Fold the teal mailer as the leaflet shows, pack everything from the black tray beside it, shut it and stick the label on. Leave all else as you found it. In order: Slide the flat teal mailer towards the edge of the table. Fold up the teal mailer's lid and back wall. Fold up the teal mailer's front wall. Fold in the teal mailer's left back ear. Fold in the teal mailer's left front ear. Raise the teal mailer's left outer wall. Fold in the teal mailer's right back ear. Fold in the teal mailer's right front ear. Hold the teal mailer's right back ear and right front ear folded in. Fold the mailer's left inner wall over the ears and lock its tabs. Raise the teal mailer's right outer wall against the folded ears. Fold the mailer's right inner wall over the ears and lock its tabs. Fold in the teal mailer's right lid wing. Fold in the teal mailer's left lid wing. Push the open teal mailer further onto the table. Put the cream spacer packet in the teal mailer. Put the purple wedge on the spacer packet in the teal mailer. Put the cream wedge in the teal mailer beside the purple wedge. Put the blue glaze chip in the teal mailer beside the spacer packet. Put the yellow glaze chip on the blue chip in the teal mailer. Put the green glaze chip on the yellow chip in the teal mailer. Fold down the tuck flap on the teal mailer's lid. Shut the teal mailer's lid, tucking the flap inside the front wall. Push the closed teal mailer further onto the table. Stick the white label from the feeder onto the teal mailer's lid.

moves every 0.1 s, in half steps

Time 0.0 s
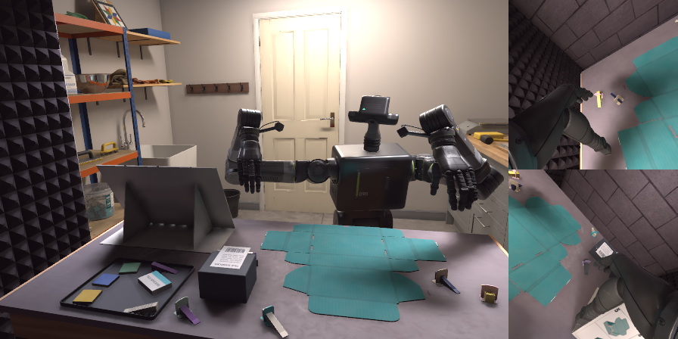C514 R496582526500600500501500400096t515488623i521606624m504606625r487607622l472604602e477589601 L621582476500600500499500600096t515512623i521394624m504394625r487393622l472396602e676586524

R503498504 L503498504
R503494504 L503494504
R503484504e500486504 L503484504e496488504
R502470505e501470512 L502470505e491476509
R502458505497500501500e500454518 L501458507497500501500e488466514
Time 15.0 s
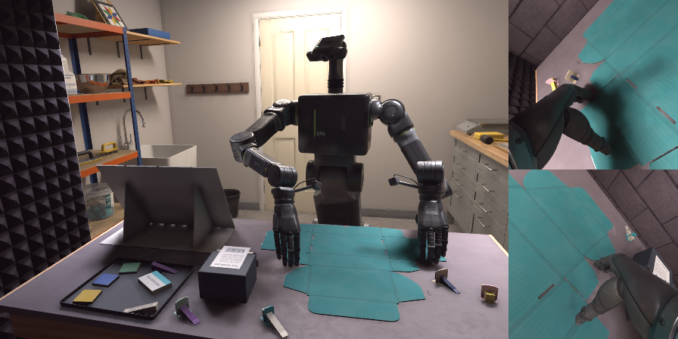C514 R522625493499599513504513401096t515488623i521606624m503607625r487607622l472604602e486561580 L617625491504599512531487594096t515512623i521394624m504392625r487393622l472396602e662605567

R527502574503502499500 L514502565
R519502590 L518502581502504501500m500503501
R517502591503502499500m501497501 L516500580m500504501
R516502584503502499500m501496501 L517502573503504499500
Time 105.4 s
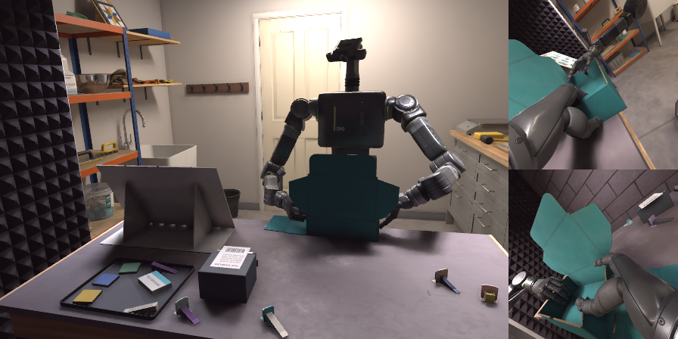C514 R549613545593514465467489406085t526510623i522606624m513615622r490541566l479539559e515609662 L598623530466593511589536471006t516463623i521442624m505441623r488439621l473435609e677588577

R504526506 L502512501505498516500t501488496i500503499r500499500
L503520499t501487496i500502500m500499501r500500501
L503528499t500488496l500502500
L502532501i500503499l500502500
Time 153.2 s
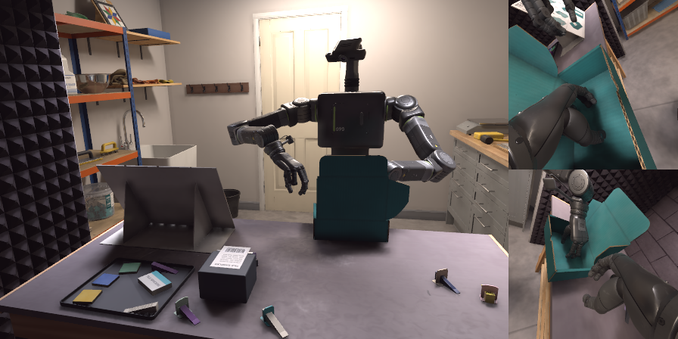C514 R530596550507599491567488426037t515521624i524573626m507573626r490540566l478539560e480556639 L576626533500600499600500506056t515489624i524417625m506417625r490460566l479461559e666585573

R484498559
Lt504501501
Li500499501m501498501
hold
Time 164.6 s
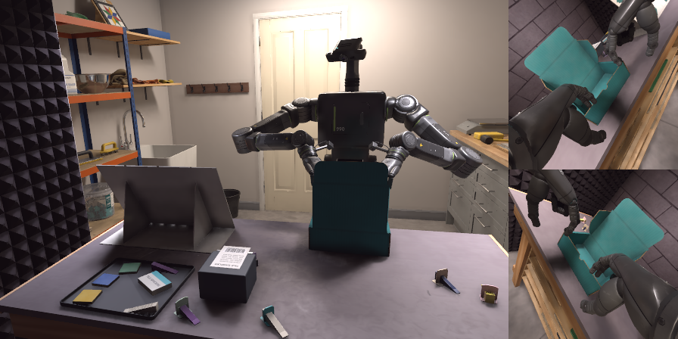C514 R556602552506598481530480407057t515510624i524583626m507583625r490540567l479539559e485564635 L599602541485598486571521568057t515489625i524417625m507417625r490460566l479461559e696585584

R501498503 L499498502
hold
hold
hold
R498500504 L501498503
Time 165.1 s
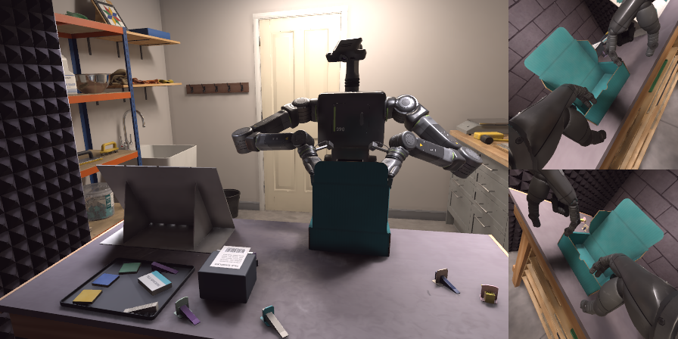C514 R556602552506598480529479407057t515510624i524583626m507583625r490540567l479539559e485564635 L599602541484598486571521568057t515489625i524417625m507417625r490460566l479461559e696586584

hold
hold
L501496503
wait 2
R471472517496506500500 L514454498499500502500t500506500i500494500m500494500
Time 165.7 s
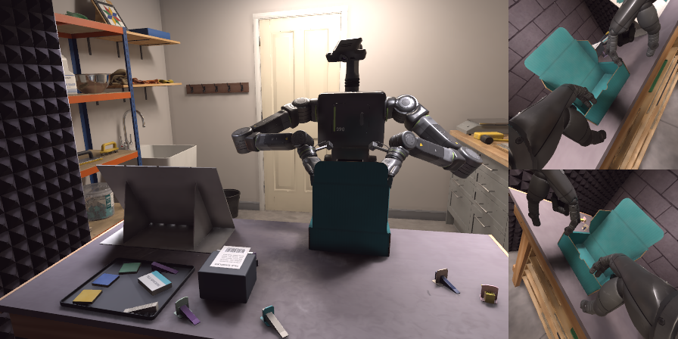C514 R556602553506598480529479407057t515510624i524583626m507583625r490540567l479539559e485564635 L599602542484598486571521568057t515489625i524417625m507417625r490460566l479461559e696585584

R443446534492510498500 L530412495500500504500t500511500i500489500m500488500
R424428544489514499500 L547388492498500508500t500511500i500489500
R424428544492514498500 L556392490500500509500
R425428543491514500500 L568396485500500509500
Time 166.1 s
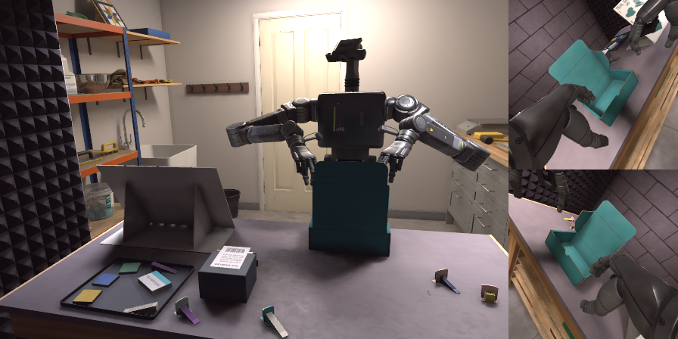C514 R543590559505596474521474406057t515510624i524583626m507583625r490540567l479539559e477558648 L607584540480597485570525567080t515500625i524406625m507406625r490460566l479461559e703577581

R427430539491514500500 L574404481500500509500
R427432539491514500500 L581410481500498509500
R426432541492514498500 L587414479502498510500
R425430543492514498500 L591420479502496510500
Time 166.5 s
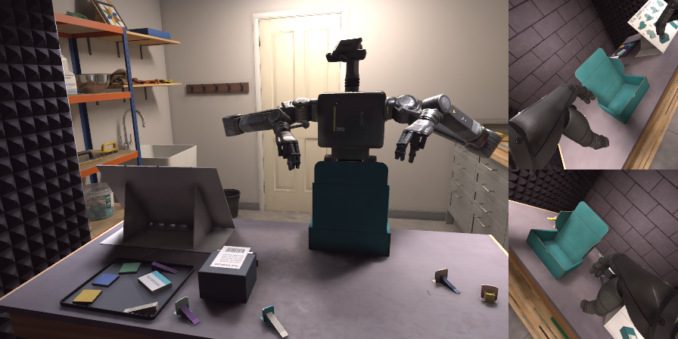C514 R528577567503595468512468406057t515510624i524583626m507583625r490540567l479539559e472550665 L622566536474595485567529568081t515501625i524405625m507406625r490460566l479461559e714566585

R425430543490514497500 L594424478502496510500
R424430540489516499500 L597430477502496510500
R424432540491516500500 L599432476502496510500e554446552
R426432541491514500500 L601438477504494509500
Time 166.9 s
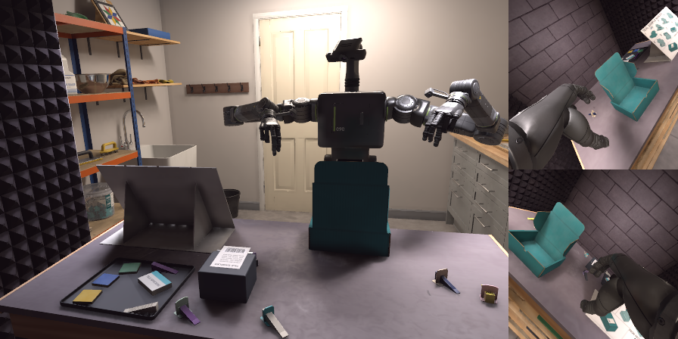C514 R513563575500592461502461408057t515510624i524583626m507583625r490540567l479539559e471541682 L641552531468594485563533570081t515501625i524405625m507406625r490460566l479461559e725555594

R430434536492512498500 L606442477504492509500
R452458525495508497500 L608450476504492509500
R479482510498504499500 L611454475505490507500e528458543
L612460474507488508500e512490522
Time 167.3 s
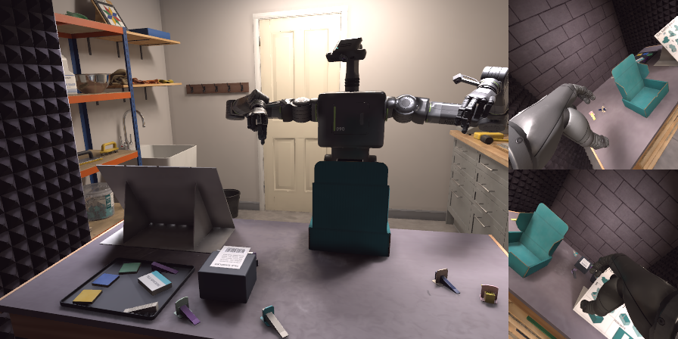C514 R503554580499591458497458409057t515510624i524583626m507583625r490540567l479539559e473536693 L659542527464592486558534574081t515501625i524405625m507406625r490460566l479461559e733546604

L614468474508488506500e504512511
L615480475510486507500e500516504
L611486480509486505500e501504503
L573492488508490502500e501500503
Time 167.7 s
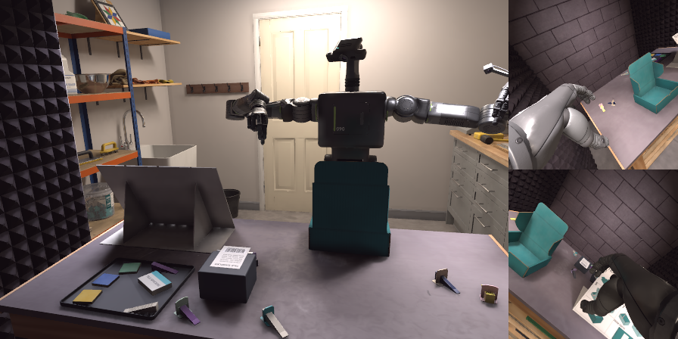C514 R503554580498591458496458409057t515510624i524583626m507583625r490540567l479539559e473536693 L684536522459591488548533581081t515501625i524405625m507406625r490460566l479461559e733548606

Le500498500
L503500499501498498500
hold
hold
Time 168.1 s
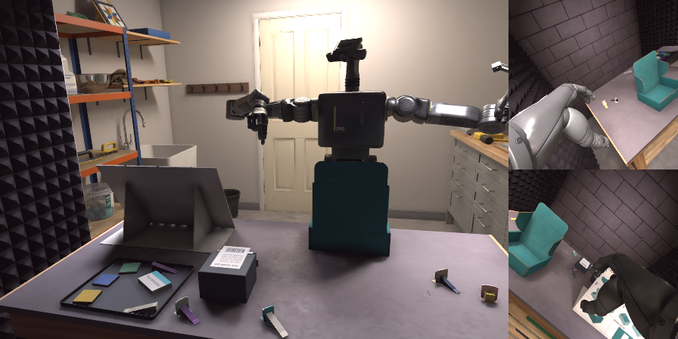C514 R503554580498591458496458409057t515510624i524583626m507583625r490540567l479539559e473536693 L688536522460591488547532583081t515501625i524405625m507406625r490460566l479461559e733548605

hold
R500498500
L498498499
R499498497 L497498496
hold
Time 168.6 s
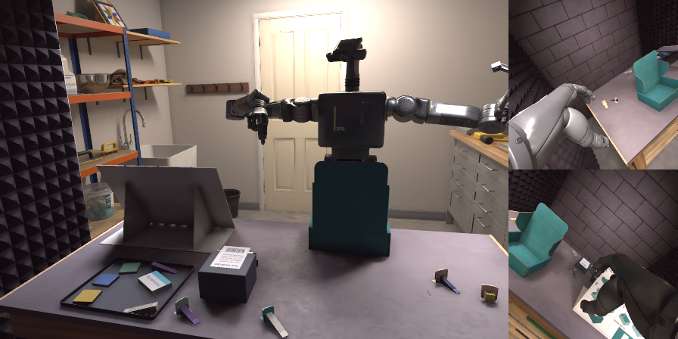C514 R504554579498591458496458409057t515510624i524583626m507583625r490540567l479539559e473536693 L688536521460591488547532583081t515501625i524405625m507406625r490460566l479461559e733547605

hold
hold
hold
B501499498
B505495493
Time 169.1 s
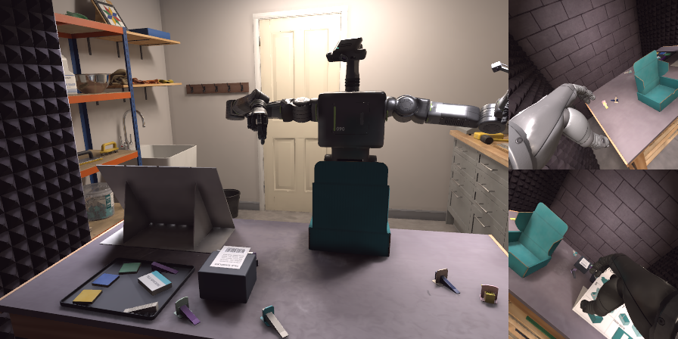C514 R503554580498591458496458409057t515510624i524583626m507583625r490540567l479539559e473536692 L687536521460591488547532582081t515501625i524405625m507406625r490460566l479461559e733547605

R496500498 B511490485
B518485476
B524480468
B529475460
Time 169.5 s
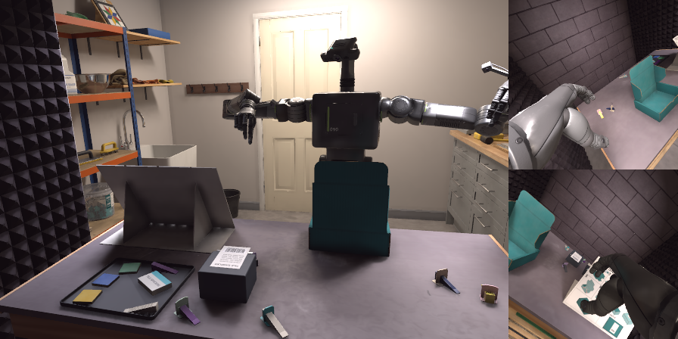C514 R488554582495591458489458410057t515510624i524583626m507583625r490540567l479539559e468536696 L667536509459591491553532578081t515501625i524405625m507406625r490460566l479461559e721547592

B533470454
B537466448
B541462442
B544458437
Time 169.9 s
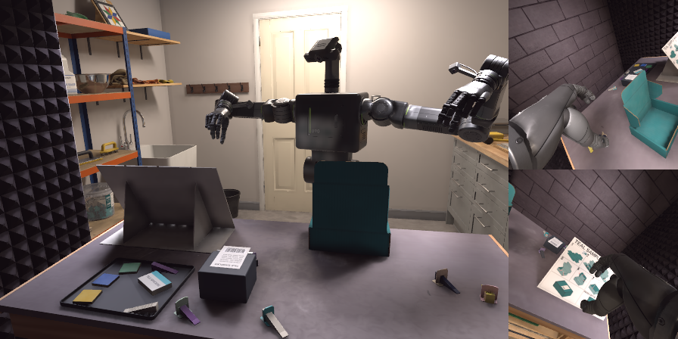C514 R457554592488591460474458413057t515510624i524583626m507583625r490540567l479539559e457536707 L622536491458591498565532569081t515501625i524405625m507406625r490460566l479461559e691547565

B546456433
B549453429
B551452427
B552450426
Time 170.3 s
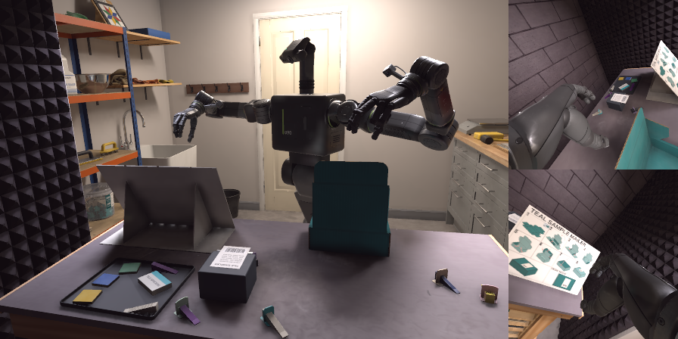C514 R420554612480591463456458420057t515510624i524583626m507583625r490540567l479539559e444536725 L559536478459591507579532553081t515501625i524405625m507406625r490460566l479461559e644547537

B552450425
B551451426
B550452427
B549453430
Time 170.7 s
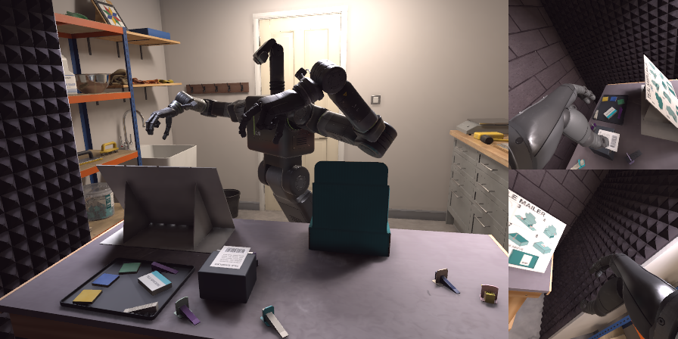C514 R386554641472591469440458432057t515510624i524583626m507583625r490540567l479539559e435536746 L493536479462591516589531534081t515501625i524405625m507406625r490460566l479461559e588547518

B547456433
B545459437
B541462441
B537465447
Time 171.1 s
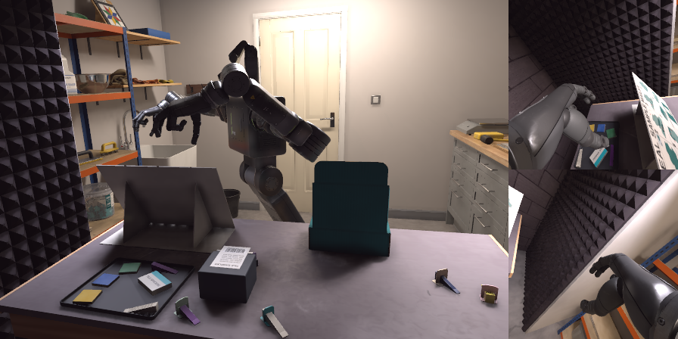C514 R366555667467591474429458443057t515510624i524583626m507583625r490540567l479539559e432536765 L444536490465591522593531519081t515501625i524405625m507406625r490460566l479461559e538547512

B533469453
B529474460
B523479467
B518484475
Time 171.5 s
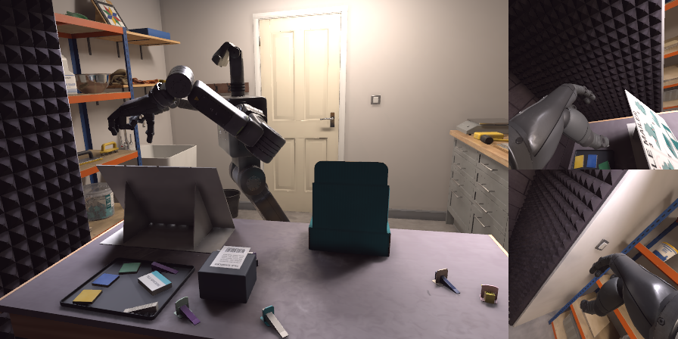C514 R353555691464591478422458453057t515510624i524583626m507583625r490540567l479539559e431536778 L407536505468591527595531507081t515501625i524405625m507406625r490460566l479461559e505547513

B512490483
B507495491
hold
hold
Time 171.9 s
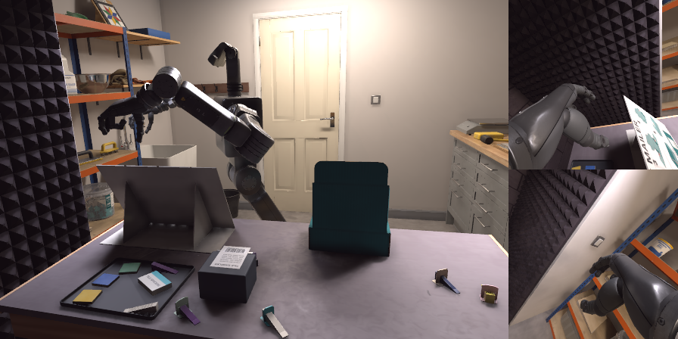C514 R352554695463591479421458455057t515510624i524583626m507583625r490540567l479539559e432536781 L401536508469591527595531504081t515501625i524405625m507406625r490460566l479461559e496547514

hold
hold
hold
hold
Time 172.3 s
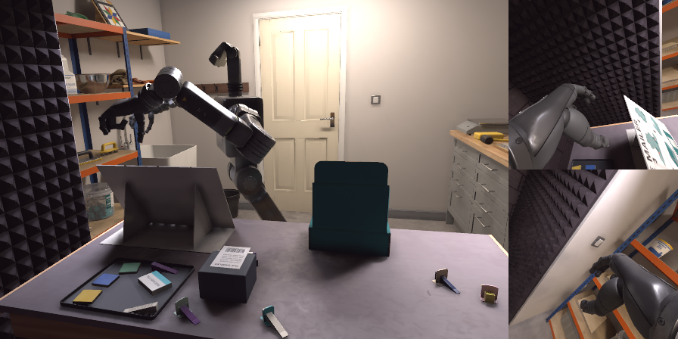C514 R352554695463591479421458455057t515510624i524583626m507583625r490540567l479539559e431536781 L402536508468591528595532505081t515501625i524405625m507406625r490460566l479461559e497547514

hold
hold
L504504497499500497500
L518530478499496488500
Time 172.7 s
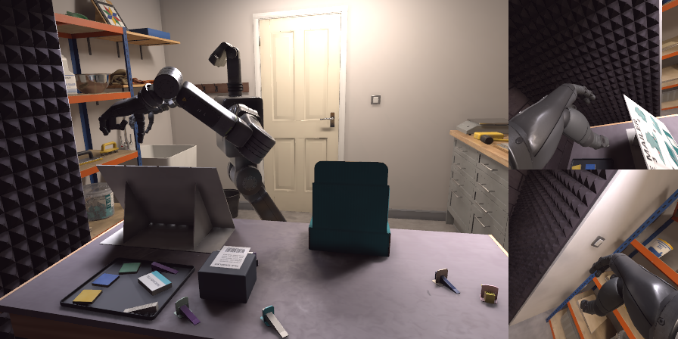C514 R352554695463591479421458455057t515510624i524583626m507583625r490540567l479539559e431536781 L402536507470591527595530505081t515501625i524405625m507406625r490460566l479461559e497547514

L536560455497490479500
L546582440497488474500
L550588436496488473500
L552588437496488473500
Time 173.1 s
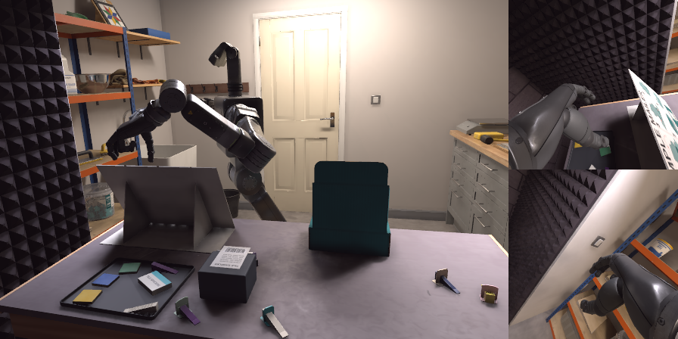C514 R352554695463591479421458455057t515510624i524583626m507583625r490540567l479539559e431536781 L411552496483596524598515512081t515501625i524405625m507406625r490460566l479461559e497555516

L551588438496486476500
L549588438496484478500
L548590437495484479500
L545588438494484481500
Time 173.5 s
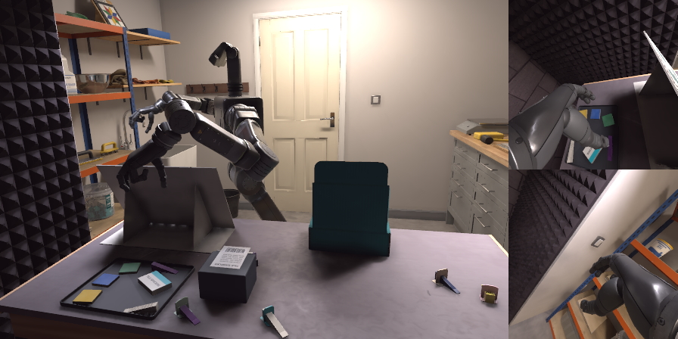C514 R352554695463591479421458455057t515510624i524583626m507583625r490540567l479539559e431536781 L421568484493598521598503521081t515501625i524405625m507406625r490460566l479461559e499562518

L543590437494482481500
L541592436493478483500
L537594436494476486500
L532594436496472491500
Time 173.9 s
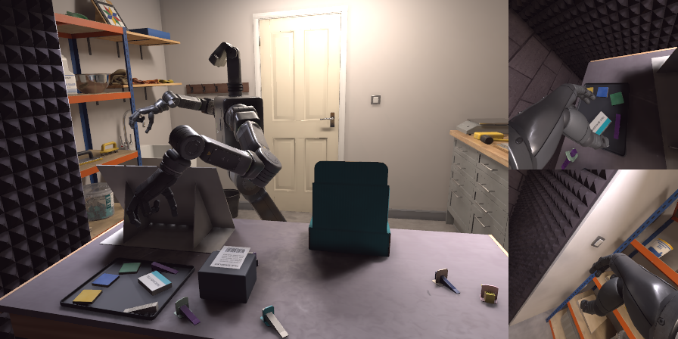C514 R352554695463591479421458455057t515510624i524583626m507583625r490540567l479539559e431536781 L429586472501599517594493534081t515501625i524405625m507406625r490460566l479461559e501567520

L524590438497466496500e507526513
L511576447500462504500e504528513
L496560460503462513500
L484540474506464519500
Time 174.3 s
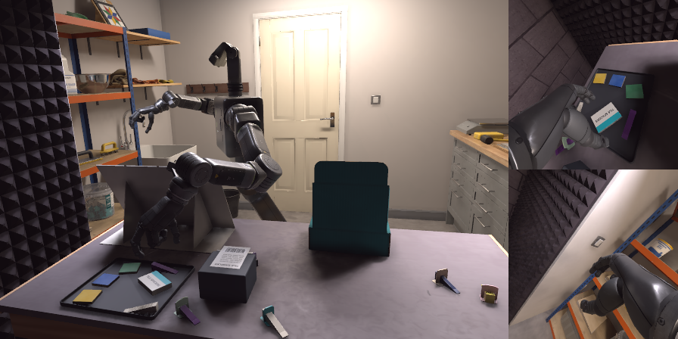C514 R352554695463591479421458455057t515510624i524583626m507583625r490540567l479539559e431536781 L432603460493598518581495558081t515501625i524405625m507406625r490460566l479461559e502573523

L478524487507468521500
L483510494504478515500
hold
hold
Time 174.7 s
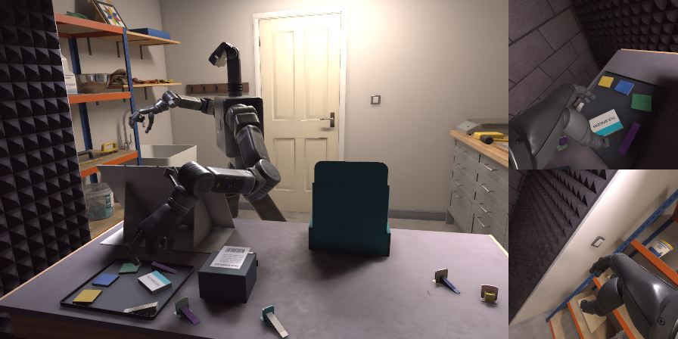C514 R352554695463591479421458455057t515510624i524583626m507583625r490540567l479539559e431536781 L429606459482597519574500567081t515501625i524405625m507406625r490460566l479461559e501578525

hold
L493532501500498500500
L486566497500496500500
L485580499500494500500
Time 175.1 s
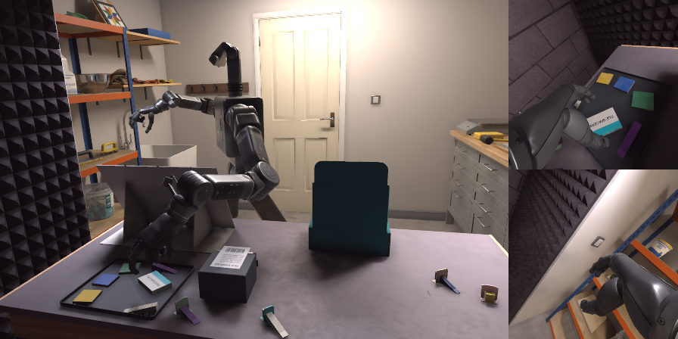C514 R352554695463591479421458455057t515510624i524583626m507583625r490540567l479539559e431536781 L428614458482596519573500569081t515501625i524405625m507406625r490460566l479461559e500580526

L487570498
L493558501
L497546501
L499526502
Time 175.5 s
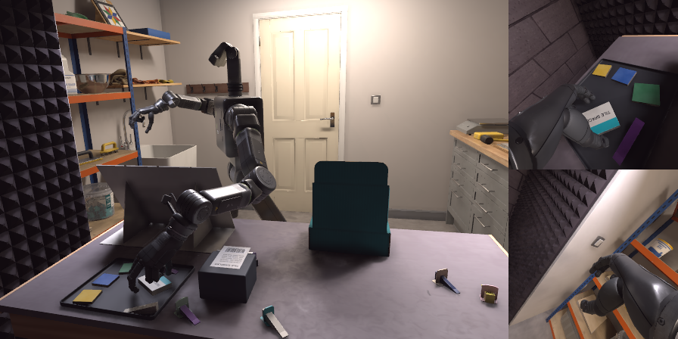C514 R352554695463591479421458455057t515510624i524583626m507583625r490540567l479539559e431536781 L426624458482597519572500570081t515501625i524405625m507406625r490460566l479461559e497584528

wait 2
Lm499499500
hold
Lt500497500i500505500m499505500
hold
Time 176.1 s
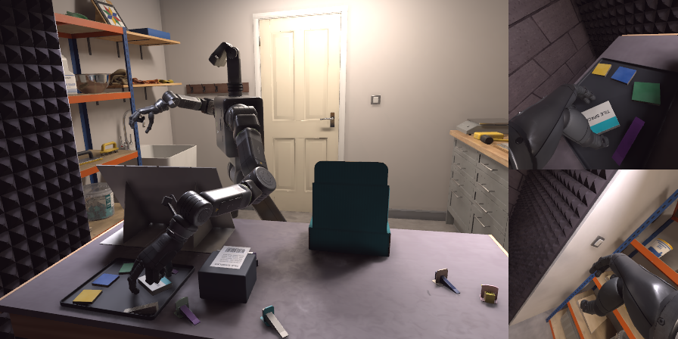C514 R352554695463591479421458455057t515510624i524583626m507583625r490540567l479539559e431536781 L427625458482597518572501570078t515500625i524408625m506406625r490460566l479461559e497585529

Lt500497500i500505500m500505500
Lt500497500i500505500m500505501
Lt500497500i500505500m500505501
Lt500497499i500505500m500505500
Lt500497500i500505500m500505500
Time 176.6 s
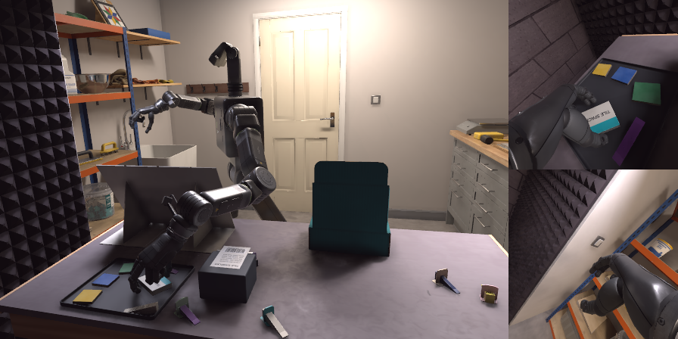C514 R352554695463591479421458455057t515510624i524583626m507583625r490540567l479539559e431536781 L427625458481597518572501570068t516496625i524415625m507411625r490460566l479461559e497585529

Lt499496500i500505500m500505500
Lt499495500i500505500m500505500
Li500505500m499505500
Lt500496500i500505500m499505500
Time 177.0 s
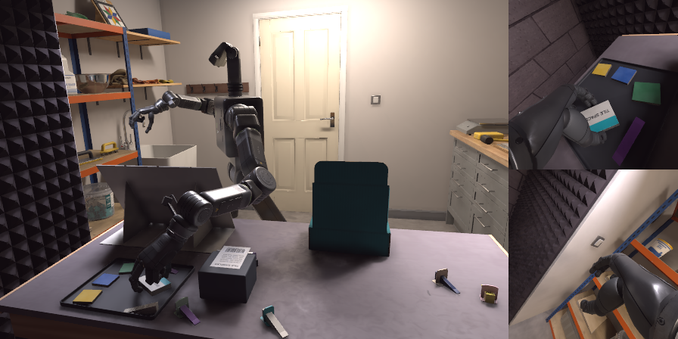C514 R352554695463591479421458455057t515510624i524583626m507583625r490540567l479539559e431536781 L427625458482597518572501570058t515491624i524421625m507416625r490460566l479461559e497585529

Lt500496500i500505500m499505500
Lt501500500i500501500m500505500
Lm500505500
Lm500505500
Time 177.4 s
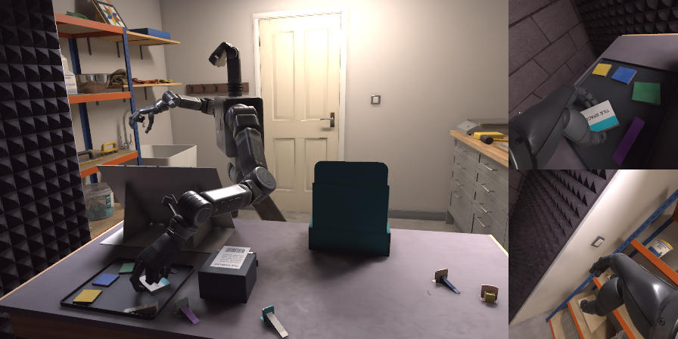C514 R352554695463591479421458455057t515510624i524583626m507583625r490540567l479539559e431536781 L427625458482597518572501570055t515491624i524422626m507420625r490460566l479461559e497585529

Lm500505500
hold
Lt500499500m500501500
Lt500494500i500502500r500500499
Lt500489500i499505500m500503500r500500497l500500498
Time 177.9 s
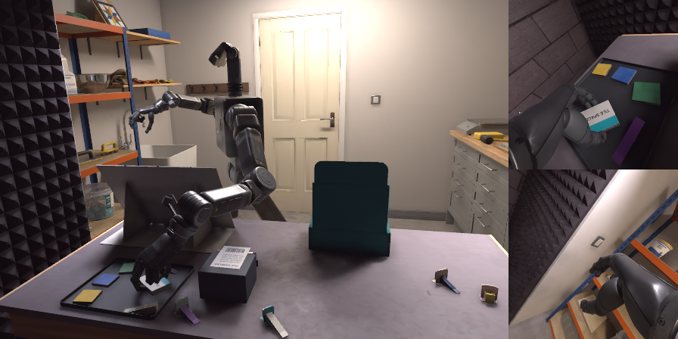C514 R352554695463591479421458455057t515510624i524583626m507583625r490540567l479539559e431536781 L427625458482597518572501570053t516490624i524423626m507422625r490460566l479461559e497585529

Lt500487499i499506499m499505499l501500497
Lr500500497
Lt500488499i500508499m499507499r500500497l501499497
Lm500507499r500500497
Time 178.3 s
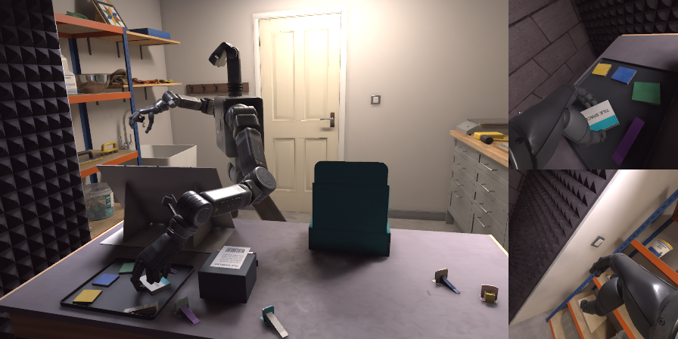C514 R352554695463591479421458455057t515510624i524583626m507583625r490540567l479539559e431536781 L427625458482597518572501570050t515488624i524423625m506423625r490460563l479461556e497585529

Lr500500497l500500498
Lt501488499i499507499r500500497l500500498
hold
L500494500r500499497l500499498
L500456500
